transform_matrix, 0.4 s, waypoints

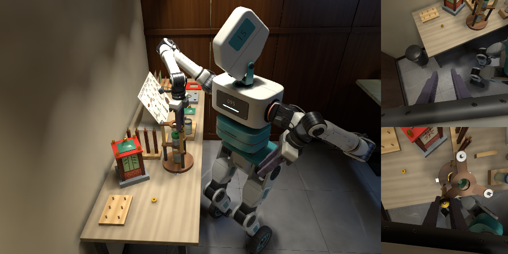R 342 -160 299, 0 0 -100, -89 -45 0, 24. L 361 349 368, 25 -43 -87, -86 -50 0, 36. Base. Camera 1027 742 1060, -53 -64 -56, -76 65 -3
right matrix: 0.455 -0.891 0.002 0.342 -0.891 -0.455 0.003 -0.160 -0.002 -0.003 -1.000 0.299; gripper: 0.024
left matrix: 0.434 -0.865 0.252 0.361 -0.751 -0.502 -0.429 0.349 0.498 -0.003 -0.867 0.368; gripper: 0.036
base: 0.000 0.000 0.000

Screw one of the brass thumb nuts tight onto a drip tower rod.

right matrix: -0.119 -0.993 0.003 0.342 -0.993 0.119 0.001 -0.159 -0.002 -0.003 -1.000 0.299; gripper: 0.036
left matrix: 0.434 -0.865 0.253 0.361 -0.751 -0.502 -0.429 0.349 0.498 -0.003 -0.867 0.368
